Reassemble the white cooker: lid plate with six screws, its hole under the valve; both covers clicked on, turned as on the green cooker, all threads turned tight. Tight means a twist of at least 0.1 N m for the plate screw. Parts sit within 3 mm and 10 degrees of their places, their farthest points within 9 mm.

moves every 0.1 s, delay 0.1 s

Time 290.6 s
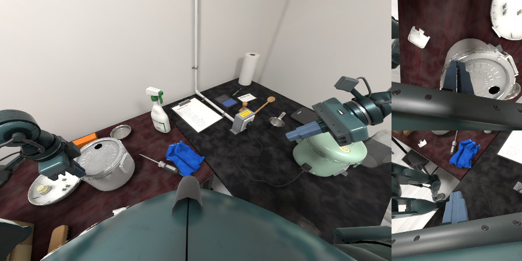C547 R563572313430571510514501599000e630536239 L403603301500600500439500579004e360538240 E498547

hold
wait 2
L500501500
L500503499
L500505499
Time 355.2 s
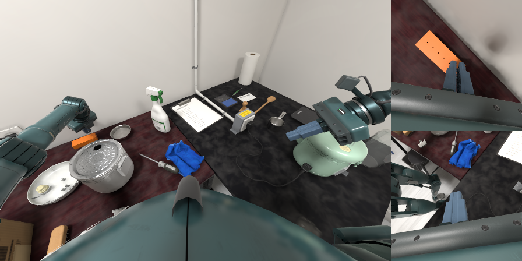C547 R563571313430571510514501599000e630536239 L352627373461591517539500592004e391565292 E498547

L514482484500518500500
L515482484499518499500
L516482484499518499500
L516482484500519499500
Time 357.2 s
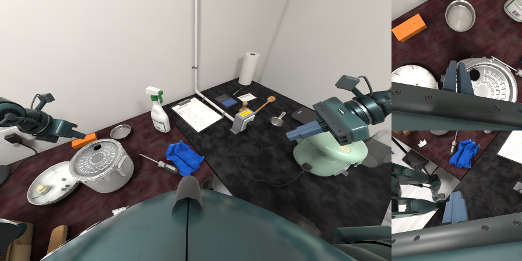C547 R563571313430571510514501599000e630536239 L388596335508591541598500481004e361540242 E498547

L520500477499518500500
L520500477499518500500
L520500477500518499500
L520500477500518499500
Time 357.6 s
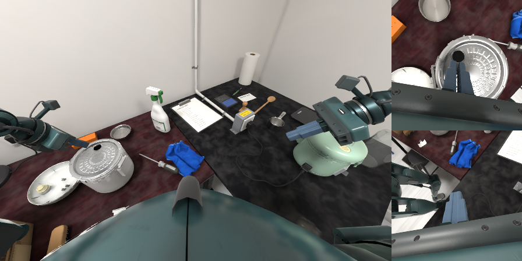C547 R563571313430571510514501599000e630536239 L397596325519591537589500454004e360533236 E498547

L520500477500519500500
L520500477499519500500
L520500476499518500500
L520500476500518500500
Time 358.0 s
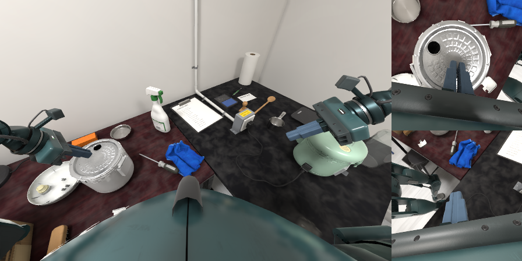C547 R563571313430571510514501599000e630536239 L405596315529591531573500432004e361528231 E498547

L519500476500519500500
L518500478499517500500
L511500487499511500500
L504500496
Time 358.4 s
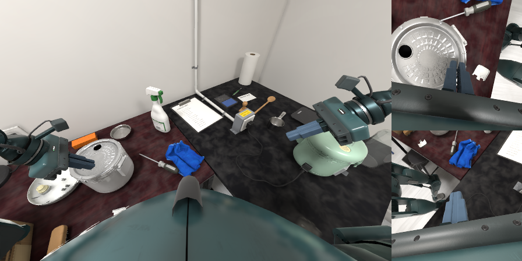C547 R563571313430571510514501599000e630536239 L414596304536591522552500415004e362524228 E498547

hold
hold
L507502505
L515505509501500499500
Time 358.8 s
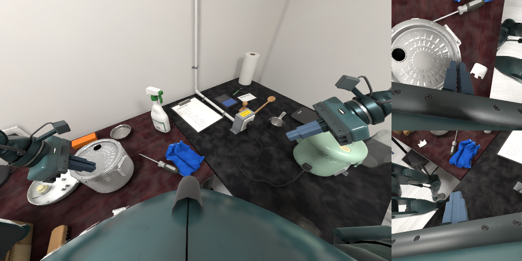C547 R563571313430571510514501599000e630536239 L415596303536591520549500413004e362525228 E498547

L518508511
L516508509
L509508506
L504507503
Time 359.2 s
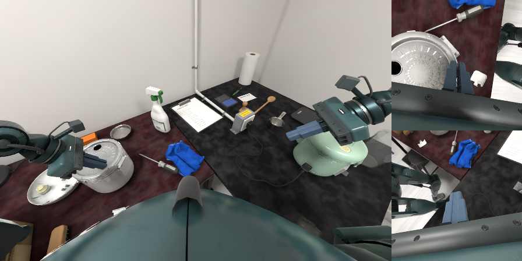C547 R563571313430571510514501599000e630536239 L421599307537591520549500413004e361532235 E498547

L501505500
hold
L500500500
hold
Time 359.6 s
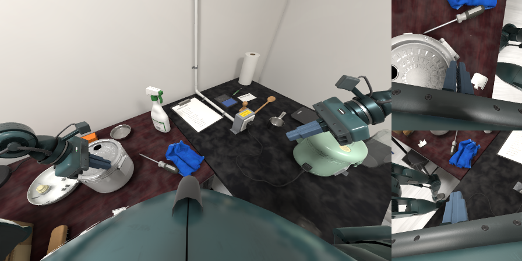C547 R563571313430571510514501599000e630536239 L423601308537590521549500413004e360534236 E498547

hold
L500502500
L500504500
L500505500
L500504500
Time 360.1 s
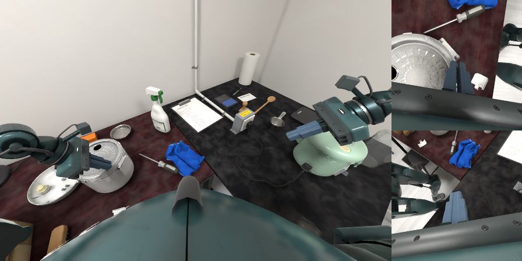C547 R563571313430571510514501599000e630536239 L423602308537590521549500413004e360535237 E498547

L500500500
hold
hold
hold
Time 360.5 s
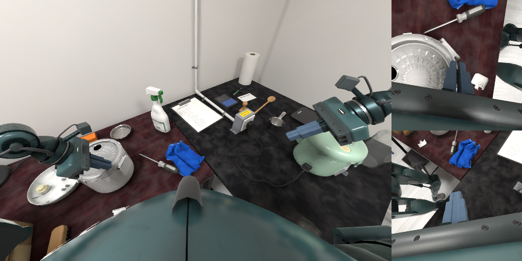C547 R563571313430571510514501599000e630536239 L423602308537590521549500413004e360535237 E498547

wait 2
L499499500
L499498500
L499498499
hold
L499500499
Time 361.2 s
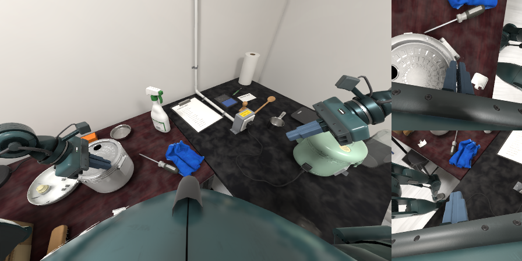C547 R563571313430571510514501599000e630536239 L422601308537591521549500413004e360534236 E498547

hold
hold
hold
L500501500
hold
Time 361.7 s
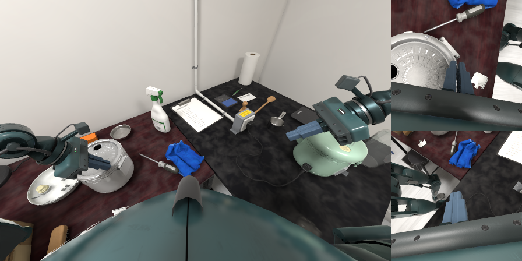C547 R563571313430571510514501599000e630536239 L422601308537590521549500413004e360534236 E498547

L500501500
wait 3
L501500500
hold
L501500500
hold
hold
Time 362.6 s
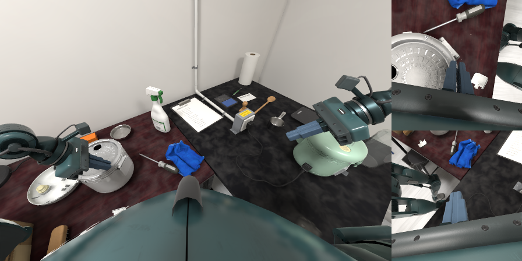C547 R563571313430571510514501599000e630536239 L422602308537590521549500413004e360534236 E498547

hold
L500502500
L500503500
L500503500
L500503500
hold
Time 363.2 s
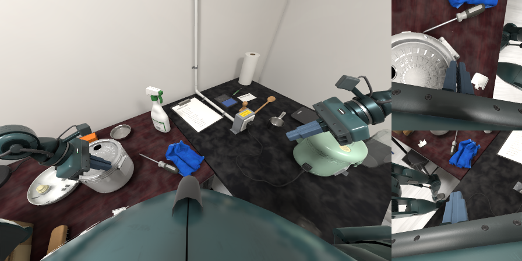C547 R563571313430571510514501599000e630536239 L422603308537591521549500413004e360534236 E498547

hold
hold
L500501500
hold
L500502500
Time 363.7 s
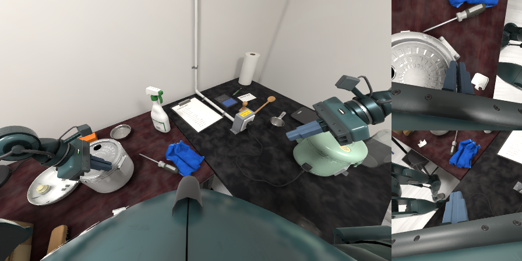C547 R563571313430571510514501599000e630536239 L422603308537590521549500413004e360535237 E498547

hold
L500500500
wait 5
L500500500500500500510
L500500500500500500508
hold
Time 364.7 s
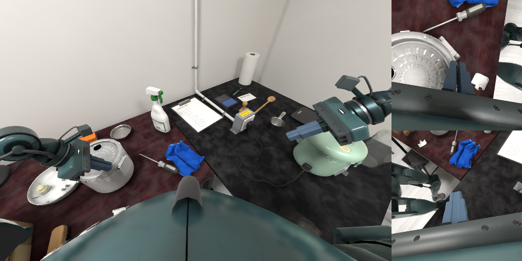C547 R563571313430571510514501599000e630536239 L422604308537590521549500413008e360535237 E498547

hold
L500500500500500501500
L500499500499500503500
L499498500497500506500
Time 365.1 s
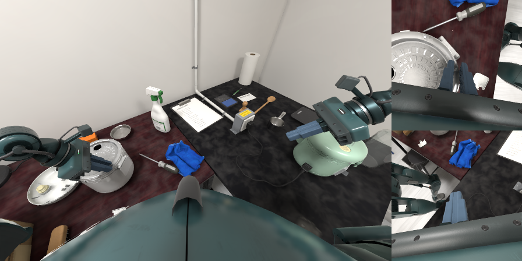C547 R563571313430571510514501599000e630536239 L422604308536591520549500413012e360535237 E498547

L499499500494500510500
L499500500492499513500
L498500499492499514500
L497500499492500514500
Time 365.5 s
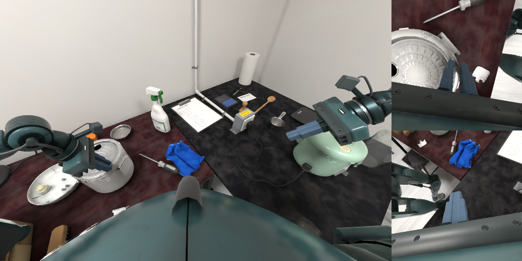C547 R563571313430571510514501599000e630536239 L422603307521597512549500413012e361542243 E498547

L498500499492500515500
L498499499492496514500
L498499499494478508500
L499500499498459503500
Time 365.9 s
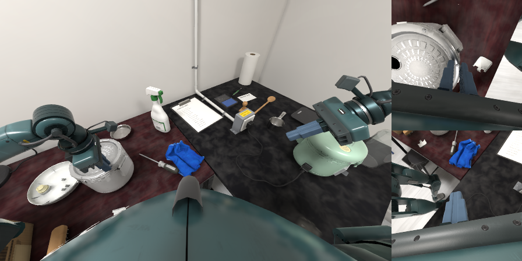C547 R563571313430571510514501599000e630536238 L421603307501600501554500416012e364553255 E498547

L500501500500451500500
L500501500501450499500
L500501500501449500500
L500500500500449500500
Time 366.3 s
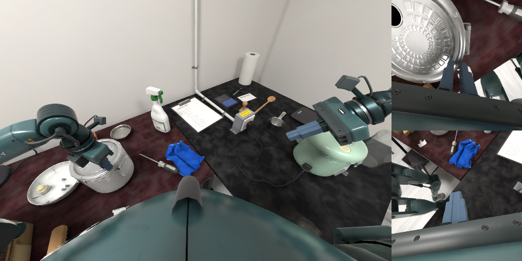C547 R563571313430571510514501599000e630536239 L421603307500600501596501473012e365556257 E498547

L500500500500449499500
L500501500501449499500
L500501500501449500500
L501500500500448500500
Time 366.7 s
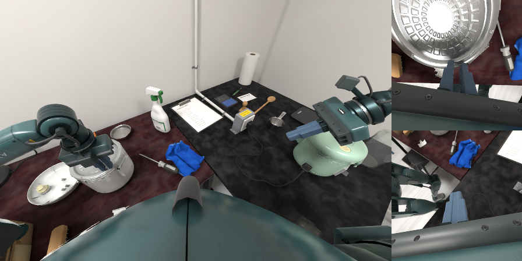C547 R563571313430571510514501599000e630536239 L421603307500600501588500548012e365557256 E498547

L500501499500448500500
L500501500501449500500
L500500500501449500500e499499499
L500500500501449499500
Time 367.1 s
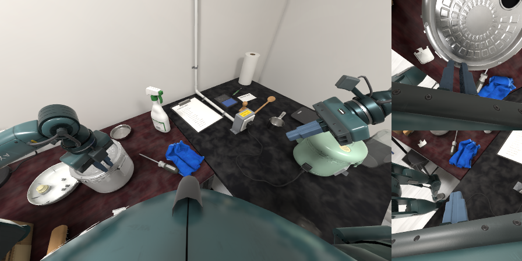C547 R563571313430571510514501599000e630536239 L421604307499600500530500596012e366558257 E498547

L500501500501449499500
L500501500500452500500
L500500500500470500500
hold
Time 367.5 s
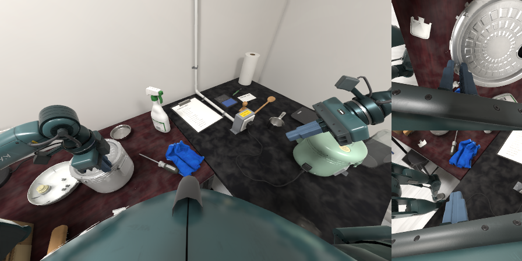C547 R563572313430571510514501599000e630536239 L421604307499600500461500592012e366559256 E498547

hold
hold
L500501500
L499502499500500500500
L499503498
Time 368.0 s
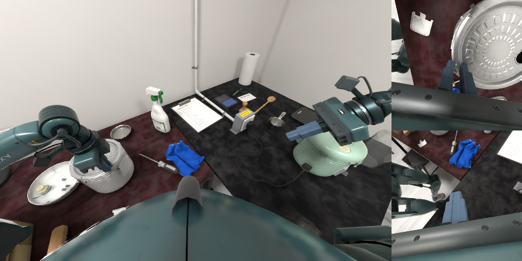C547 R563572313430571510514501599000e630536239 L421604307500600500457499590012e366559256 E498547

L500503499
L500503500
L500504500
L500500500
hold
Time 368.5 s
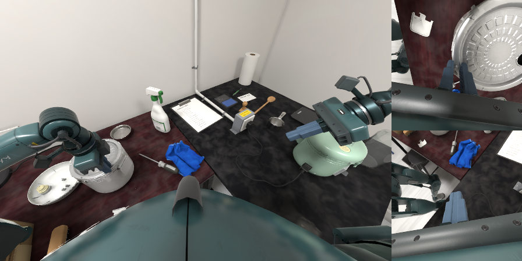C547 R563572313430571510514501599000e630536239 L420605307499600501457499590012e366559256 E498547

hold
hold
hold
hold
L500500500500500500497
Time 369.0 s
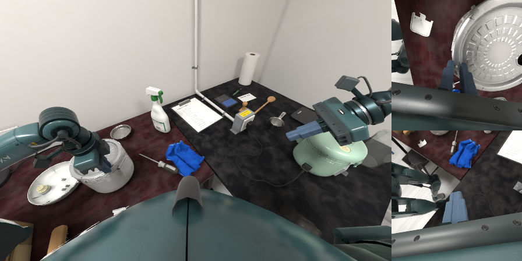C547 R563571313430571510514501599000e630536239 L420605306499600500457499590012e366559256 E498547

hold
L500500500500500500497
hold
hold
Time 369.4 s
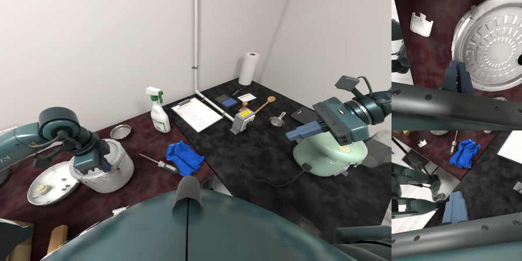C547 R563571313430571510514501599000e630536239 L420605306499600500457499590004e366559256 E498547

hold
hold
hold
L500499500
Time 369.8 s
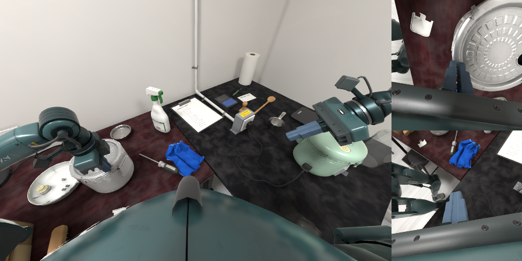C547 R563571313430571510514501599000e630536239 L420605306500600500457499590004e366559256 E498547

L500498500
L500497500
L501497500
L501494500
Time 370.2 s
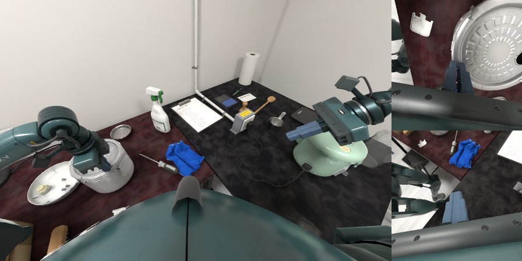C547 R563572313430571510514501599000e630536238 L420604306499600500457499590004e366559256 E498547

L501492500
L501490500
L500490500
L501492500
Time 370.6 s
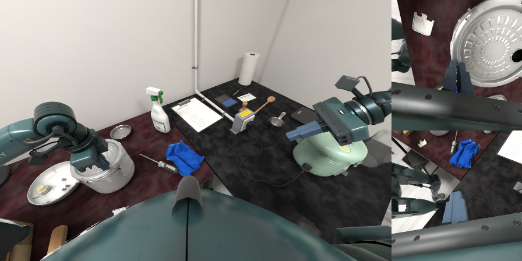C547 R563571313430571510514501599000e630536239 L421601307499600501457499590004e366558256 E498547

L502493501
L504494502
L505496503
L503498501
